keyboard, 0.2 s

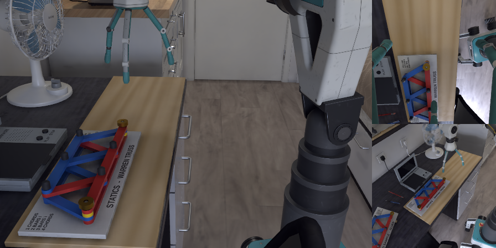R -129 315 969, 0 100 -1, 81 0 -58, 175, tips 0 -97 199, 84 49 199, -83 48 199. Base. Camera 513, 0 44 90, 100 0 0

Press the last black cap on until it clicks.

esc
